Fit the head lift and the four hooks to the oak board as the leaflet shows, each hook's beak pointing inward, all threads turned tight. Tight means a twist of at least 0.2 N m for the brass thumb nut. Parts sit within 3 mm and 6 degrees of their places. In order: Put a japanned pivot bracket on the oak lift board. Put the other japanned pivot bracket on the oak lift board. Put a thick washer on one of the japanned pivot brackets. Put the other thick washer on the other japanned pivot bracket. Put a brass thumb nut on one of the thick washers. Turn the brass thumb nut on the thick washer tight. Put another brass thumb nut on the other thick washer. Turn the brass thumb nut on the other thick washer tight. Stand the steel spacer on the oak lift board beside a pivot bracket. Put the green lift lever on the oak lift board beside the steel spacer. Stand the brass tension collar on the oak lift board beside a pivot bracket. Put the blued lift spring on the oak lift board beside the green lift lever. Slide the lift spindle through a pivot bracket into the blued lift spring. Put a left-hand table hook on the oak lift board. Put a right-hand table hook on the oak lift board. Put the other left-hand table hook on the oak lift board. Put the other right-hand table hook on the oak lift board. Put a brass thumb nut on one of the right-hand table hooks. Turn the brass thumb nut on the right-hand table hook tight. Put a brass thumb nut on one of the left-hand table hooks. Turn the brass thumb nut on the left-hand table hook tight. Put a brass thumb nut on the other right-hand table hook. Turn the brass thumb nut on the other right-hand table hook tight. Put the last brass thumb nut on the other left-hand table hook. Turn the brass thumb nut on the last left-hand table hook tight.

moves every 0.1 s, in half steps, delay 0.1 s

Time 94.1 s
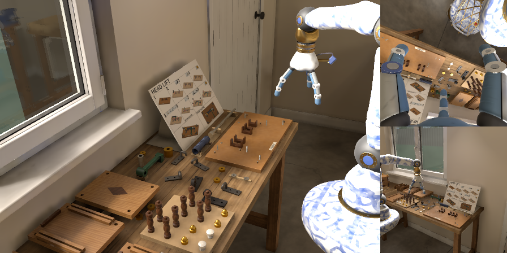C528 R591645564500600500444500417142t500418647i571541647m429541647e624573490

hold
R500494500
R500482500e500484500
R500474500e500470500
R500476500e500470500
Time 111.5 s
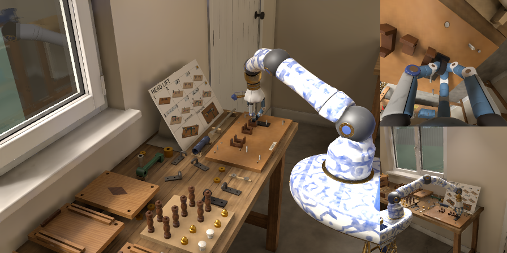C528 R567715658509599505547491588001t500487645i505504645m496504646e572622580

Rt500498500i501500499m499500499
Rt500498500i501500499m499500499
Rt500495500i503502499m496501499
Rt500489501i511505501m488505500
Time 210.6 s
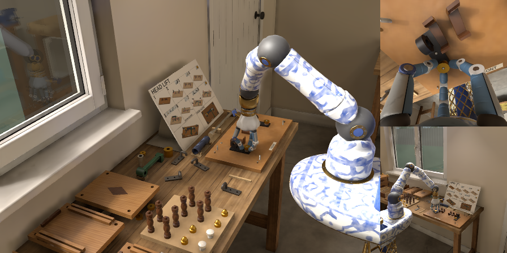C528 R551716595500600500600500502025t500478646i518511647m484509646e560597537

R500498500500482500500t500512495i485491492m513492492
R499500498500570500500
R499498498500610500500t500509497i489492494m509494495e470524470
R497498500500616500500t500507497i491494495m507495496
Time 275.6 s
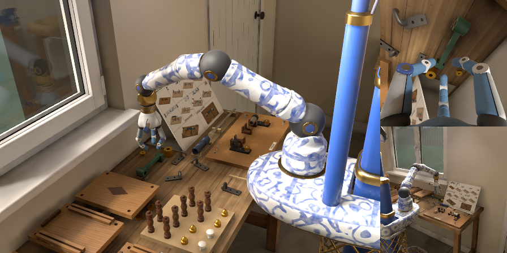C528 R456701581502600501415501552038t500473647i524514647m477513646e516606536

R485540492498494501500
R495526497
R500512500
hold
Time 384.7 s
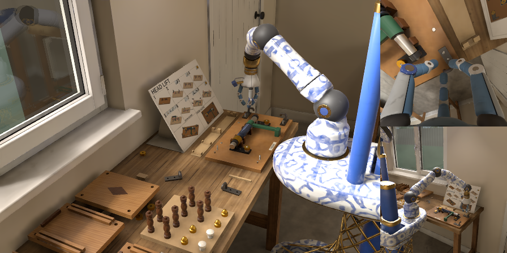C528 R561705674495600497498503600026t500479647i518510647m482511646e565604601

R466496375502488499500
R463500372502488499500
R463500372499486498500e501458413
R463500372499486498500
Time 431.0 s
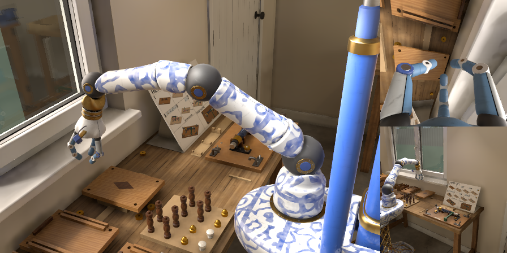C528 R413669514476597503428480567025t500479644i517510643m482510643e506600486

Rt500496502i504502503m496502503
Rt500504499i495497498m505497498
Rt500496502i505503503m495503503
hold
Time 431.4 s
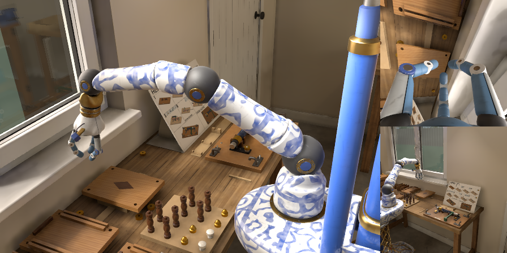C528 R413668514478597505429481567022t500480645i516509644m484509644e504601486

Rm495503502 B506506500
B515514500
Rt500499500 B522520501
B522521501
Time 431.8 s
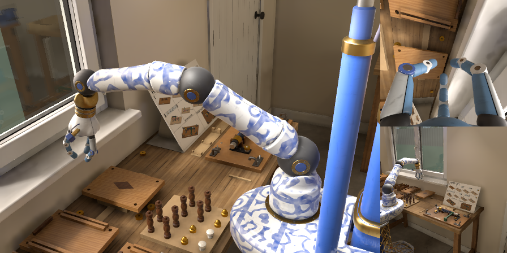C528 R408668512478597505429481567032t500476646i521512647m479512647e501601485

B516515501
hold
hold
hold
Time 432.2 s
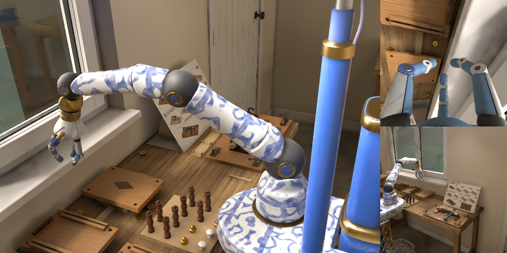C528 R400668510478597505428481567033t500476646i521512647m479512647e491601482

hold
hold
hold
hold
R505512496
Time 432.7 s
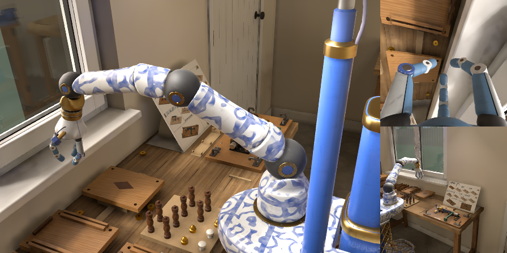C528 R400668510478597505428481567033t500476646i521512647m479512647e492601482

R508528491
R514550483
R520572478
R525588474
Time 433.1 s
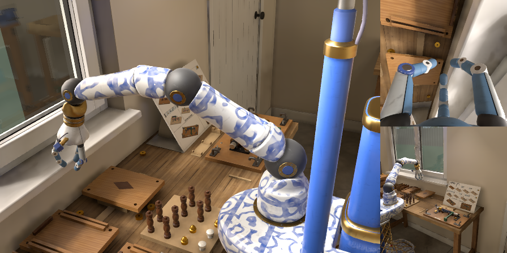C528 R402674508478597505429481567033t500476646i521512647m479512647e493600481

R524594475
R511592488
R498584504
R485574520
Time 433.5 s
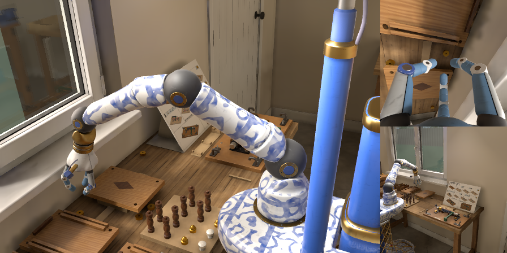C528 R406692503478597505428481567033t500476646i521512647m479512647e492601478

R476564528
R475556526
R480546519
R488532510
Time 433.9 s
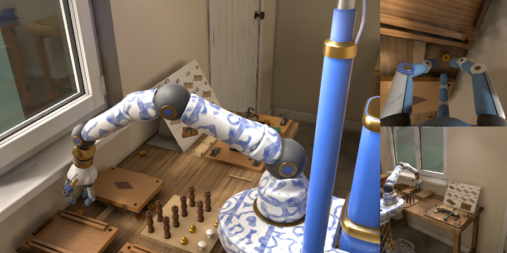C528 R403708508478598505428481567033t500476646i521512647m479512647e485611482

R494518505
R497508503
hold
hold
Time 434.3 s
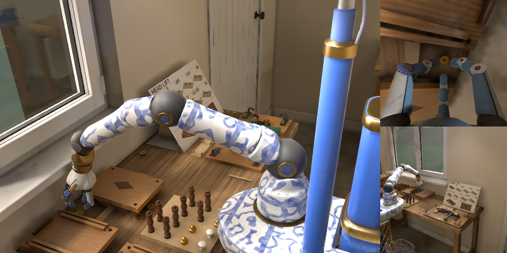C528 R400714510478597505429481567033t500476646i521512647m479512647e483616484

hold
R500500500
R498506501
R497510503
R497510503
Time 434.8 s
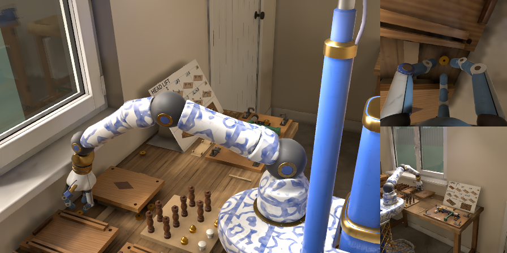C528 R400715510478597505428481567033t500476646i521512647m479512647e483616484

R496510501
R497510500
R498510501
R498510501
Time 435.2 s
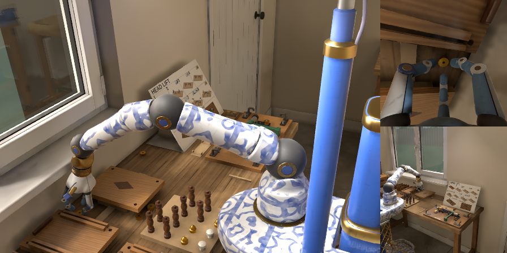C528 R399718510478597505428481567033t500476646i521512647m479512647e482618484

R497510500
R497510500
R498510501
R497510503
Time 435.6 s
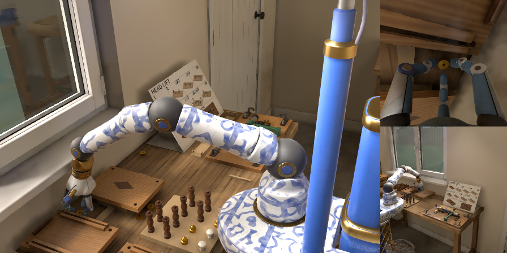C528 R399720511478597505429481567033t500476646i521512647m479512647e481620484

R498510501
R498508501
hold
R500500500
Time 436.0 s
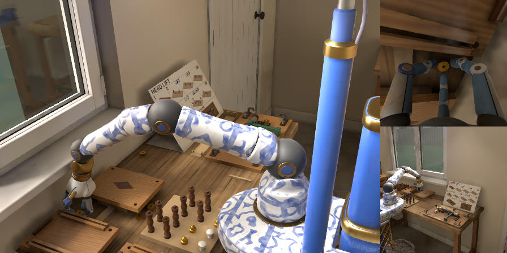C528 R398722511478597505428481567033t500476646i521512647m479512647e480622485

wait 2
Rt500505500i495498500m505497500
Rt500510500i490495500m509495500
Rt500512500i490494500m510494500
Rt500503499i495497498m504498498
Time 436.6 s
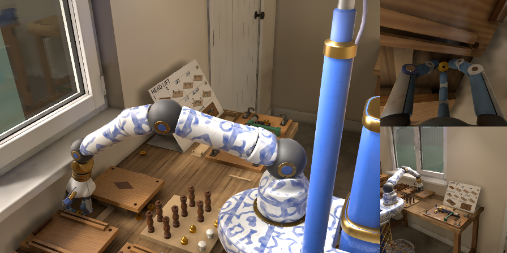C528 R398722511478597505429481567020t500482647i515509647m484509647e480622485

R500500500t500504497i494496496m507496495
Ri495497496
Rt500507498i493496497m507495498
Rt500507498i491495496m508495497
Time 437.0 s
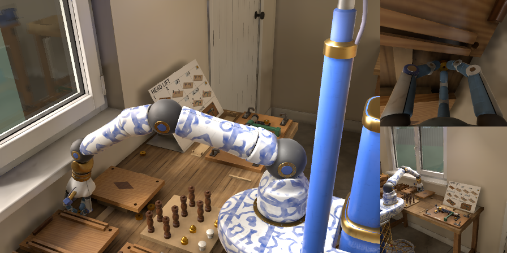C528 R398722511478597505429480567015t500484646i513508646m487508645e480622485

Rt500508497i490494495m509494496
Rt500508496i489493494m510493495
Rt500509496i488492493m511493494
R502498499t500510496i487492493m512492494
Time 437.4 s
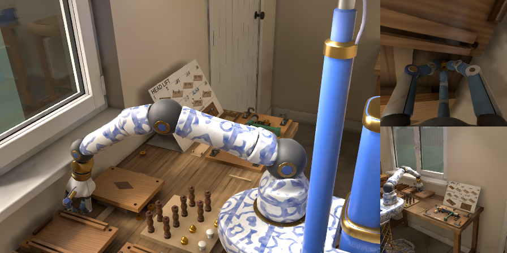C528 R398722511478597505429480567014t500485646i512508646m487508646e480622485

R502490499i486491492m513492493
R507472499t500511495i485490491m515491491
R517448502500502500500i485489490
R533434509502504499500t500511495i484489490m517490490
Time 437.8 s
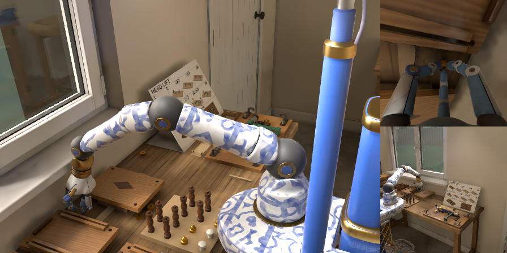C528 R399719511478597505429480567013t500486646i512509647m487508647e481620484

R552432519500506497500
R571442529500510497500
R593462540500514497500
R609482547500516497500
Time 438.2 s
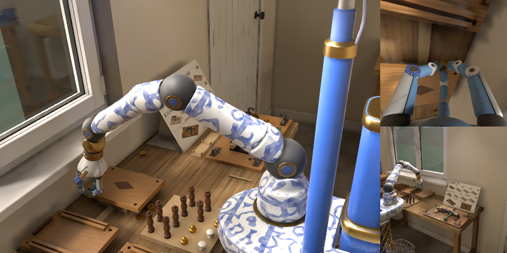C528 R412704516479597507433480571013t500486646i512509647m487508647e489604484

R619494552502516496500
R622498552502518496500
R622500552502518496500
R624502553502518496500
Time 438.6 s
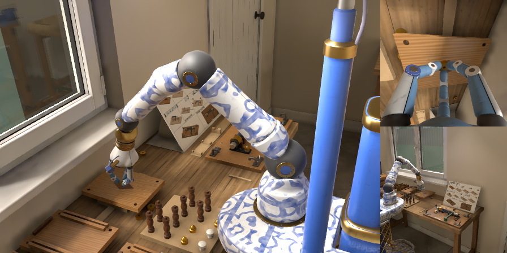C528 R438703527481598510442480579013t500486646i512509647m487508647e502591486

R623502554502518496500
R623500554502518496500
R622500552502518496500
R622500552503518495500
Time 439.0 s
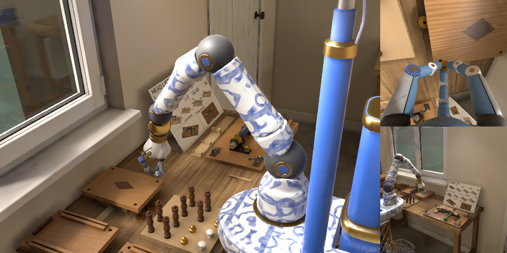C528 R465703538484598514453480586013t500486646i512509647m487508647e514582490

R623500554505518496500
R623500554503518497500
R622500552503518497500
R620502554503518497500
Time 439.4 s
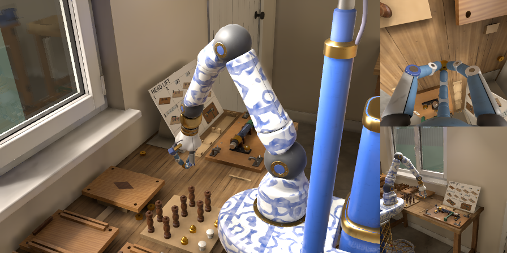C528 R492703550488598518464479591013t500487646i512509647m487508647e525578495

R620500554503518497500
R622500552503516497500
R622500552504516499500
R622500552504518499500
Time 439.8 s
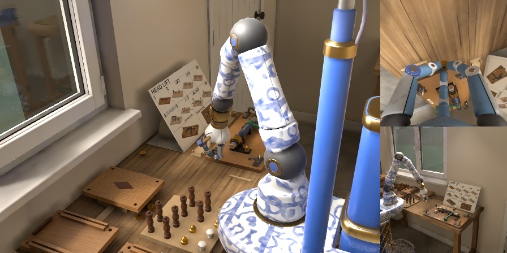C528 R519703562491597522476477594013t500487646i512509647m487508647e536575501

R622500552504518499500
R620502551504518499500
R618506550504516499500
R604514544504514499500
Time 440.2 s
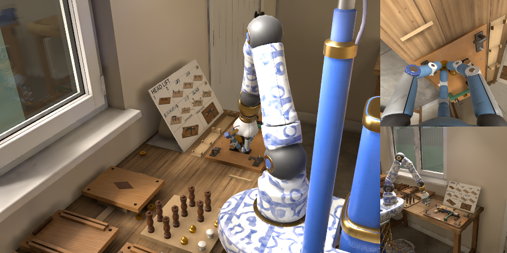C528 R545703573494596525489474596013t500487646i512509647m487508647e547576508

R581524534504512499500
R553530523503508497500
R527528511502504499500
R510518502
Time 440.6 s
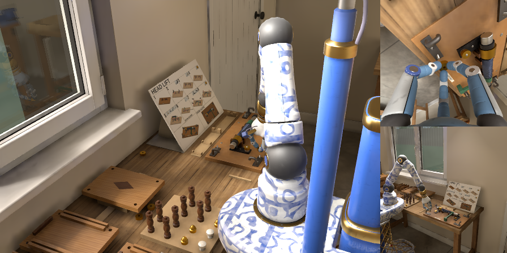C528 R560708580496596528495472596013t500487646i512509647m487508647e556580517

R503506500
hold
hold
R497500500502500499500
R496500495506500498500
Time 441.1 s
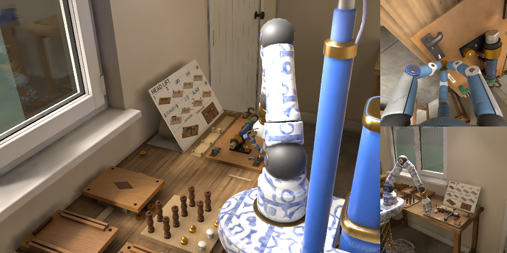C528 R562710580496596528496472596013t500487646i512509647m487508647e558581519

R494502492509500495500
R495502491511502494500
R494504489513500494500
R495504491512500495500
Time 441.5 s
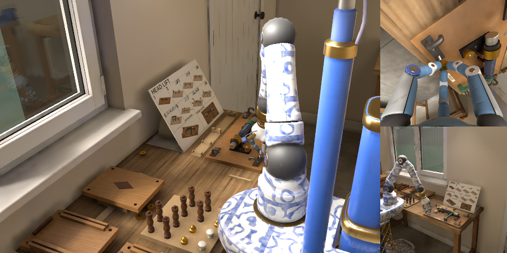C528 R561711579499594534495466594013t500487646i512509647m487508647e559580518

R498506494
R497510497502500499500
R499512498502500499500
R500510500
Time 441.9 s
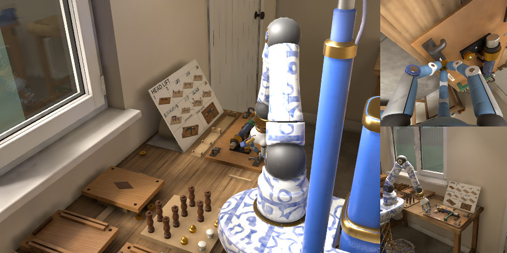C528 R560712578502592539495461592013t500487646i511509647m487508647e562580518

R498510501
R500510500
R500510500
R500512500
